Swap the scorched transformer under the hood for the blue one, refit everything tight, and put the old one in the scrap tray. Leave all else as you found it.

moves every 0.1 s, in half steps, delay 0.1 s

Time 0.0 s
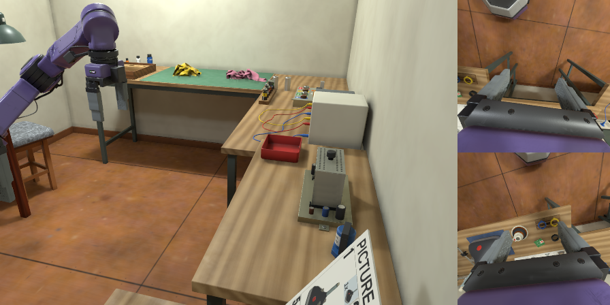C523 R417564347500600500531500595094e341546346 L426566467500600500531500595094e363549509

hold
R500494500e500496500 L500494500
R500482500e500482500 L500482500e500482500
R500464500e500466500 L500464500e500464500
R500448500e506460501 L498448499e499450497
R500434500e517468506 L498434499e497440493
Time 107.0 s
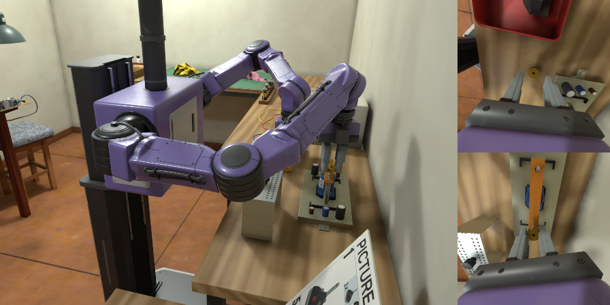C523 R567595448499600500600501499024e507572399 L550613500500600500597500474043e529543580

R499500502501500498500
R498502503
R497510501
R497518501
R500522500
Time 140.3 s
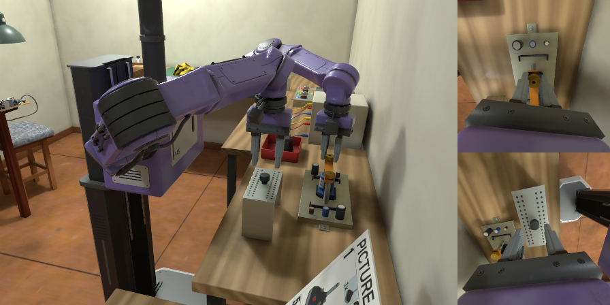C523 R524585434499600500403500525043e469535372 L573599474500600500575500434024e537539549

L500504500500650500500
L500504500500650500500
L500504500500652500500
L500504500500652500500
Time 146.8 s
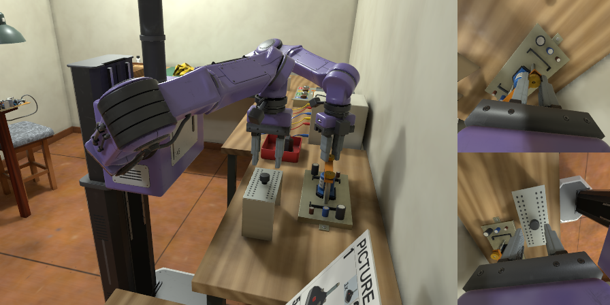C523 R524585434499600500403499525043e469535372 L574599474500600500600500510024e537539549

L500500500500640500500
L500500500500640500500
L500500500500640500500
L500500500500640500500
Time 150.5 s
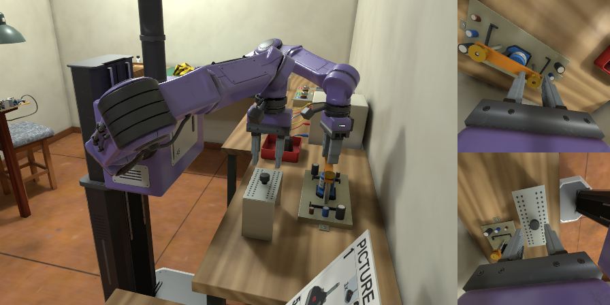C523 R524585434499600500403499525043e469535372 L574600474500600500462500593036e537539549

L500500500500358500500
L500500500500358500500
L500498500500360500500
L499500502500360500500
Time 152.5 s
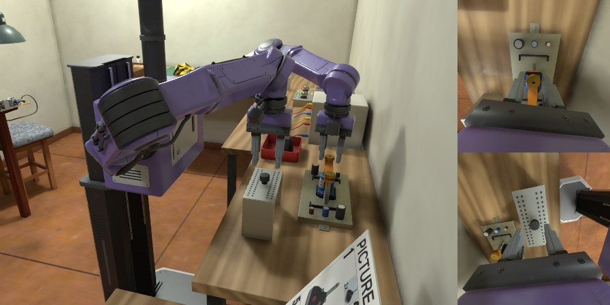C523 R524585434499600500403499525043e469535372 L574599474500600500600500491036e537539549

L500500500500368500500
L500500500500406500500
L500500500500450500464
hold
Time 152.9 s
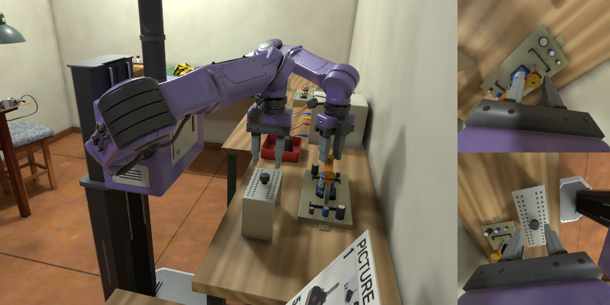C523 R524585434499600500403499525043e469535372 L574599474500600500588500548036e537539549

hold
L500500500
L500500500500508500500
L500500500500548500500
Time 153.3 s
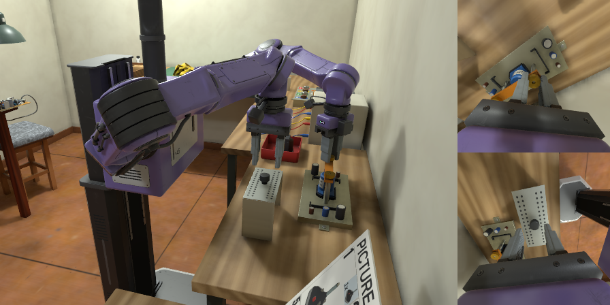C523 R524585434499600500403500525043e469535372 L574599474500600500586500551024e537539549

L500500500500592500500
L500500500500626500500
L500500500500636500500
L500500500500640500500
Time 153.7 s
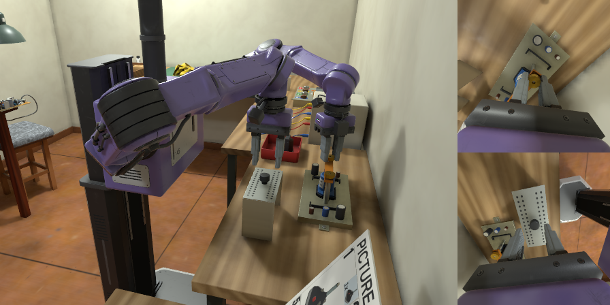C523 R524585434499600500403499525043e469535372 L574599474500600500599500489024e537539549

L500500500500640500500
L500500500500642500500
L500500500500642500500
L500500500500640500500
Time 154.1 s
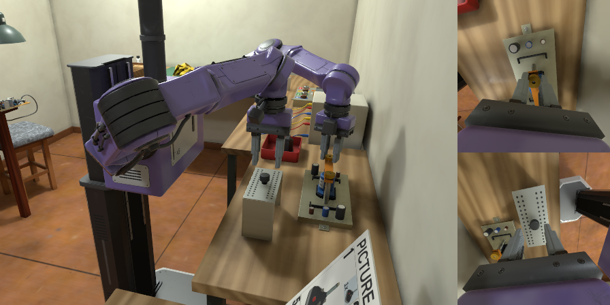C523 R524585434499600500403499525043e469535372 L574600474500600500566500425024e537539549

L500500500500640500500
L500500500500640500500
L500500500500642500500
L500500500500642500500
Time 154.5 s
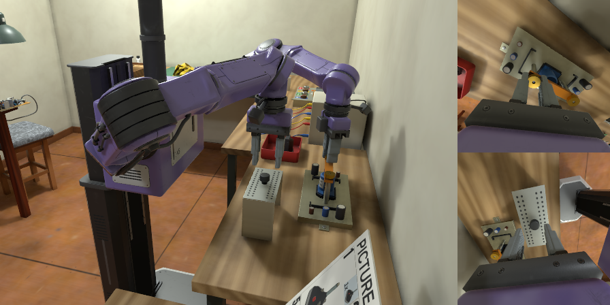C523 R524585434499600500403499525043e469535372 L574600474500600500477500403024e537539549

L500500500500642500500
L500500500500640500500
L500500500500640500500
L500500500500640500500
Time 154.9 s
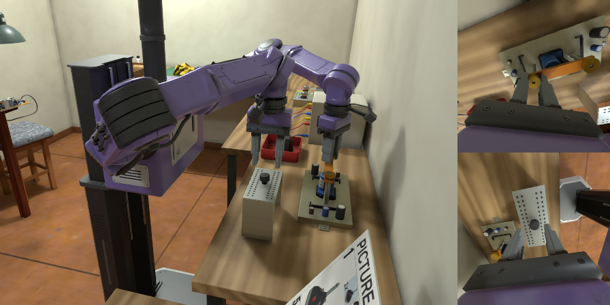C523 R524585434499600500403499525043e469535372 L574600474500600500418500443024e537539549

L500500500500642500500
L500500500500642500500
L500500500500640500500
L500500500500640500500
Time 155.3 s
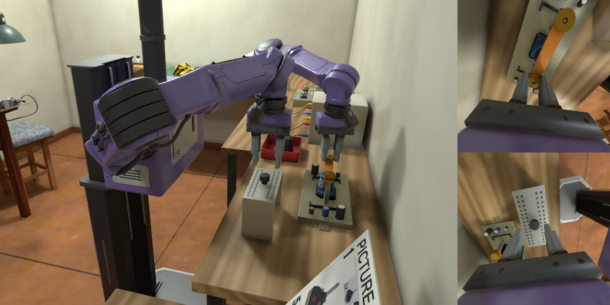C523 R524585434499600500403499525043e469535372 L574600474500600500403500524024e537539549

L500500500500640500500
L500500500500642500500
L500500500500642500500
L500500500500642500500
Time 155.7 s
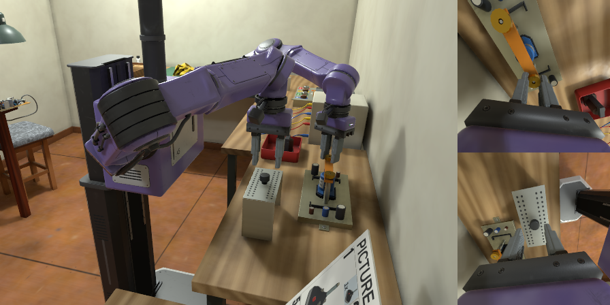C523 R524585434499600500403499525043e469535372 L574600474500600500454500589024e537539549

L500500500500632500500
L500500500500594500500
hold
hold
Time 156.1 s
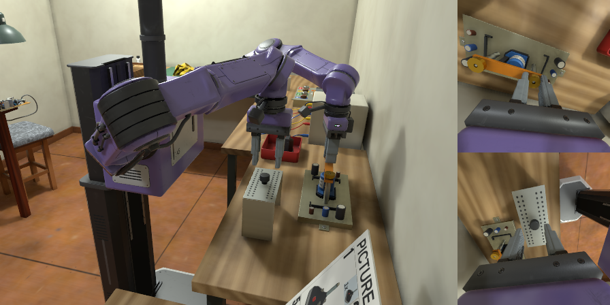C523 R524585434499600500403499525043e469535372 L574600474500600500524500597024e537539549

hold
hold
L500500500500500500512
hold
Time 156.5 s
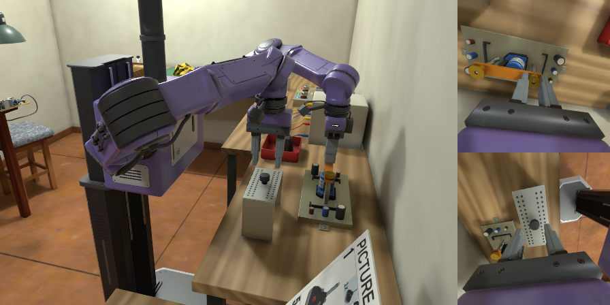C523 R524585434499600500403499525043e469535372 L574600474500600500525500597036e537539549

hold
hold
L500500500500492500500
L500500500500452500500
L500500500500408500500
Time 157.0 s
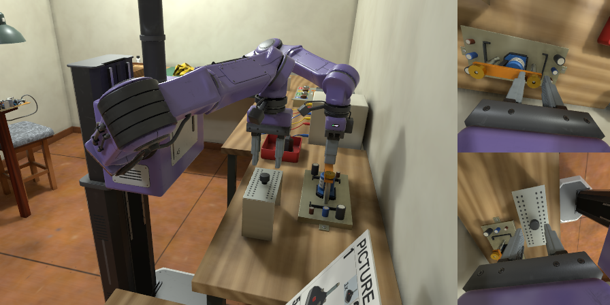C523 R524585434499600500403499525043e469535372 L574600474500600500517500599036e537539549

L500500500500374500500
L500500500500362500500
L500500500500358500500
L500500500500358500500
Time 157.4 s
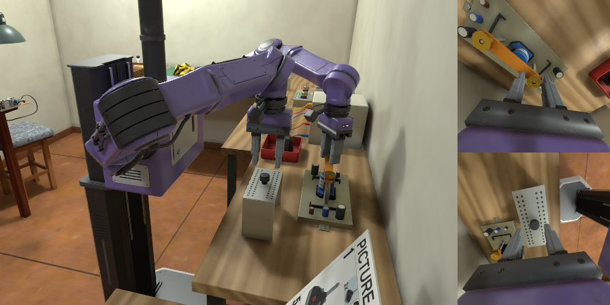C523 R524585434499600500403499525043e469535372 L574600474500600500452500588036e537539549

L500500500500358500500
L500500500500358500500
L500500500500358500500
L500498500498358499500e496494502
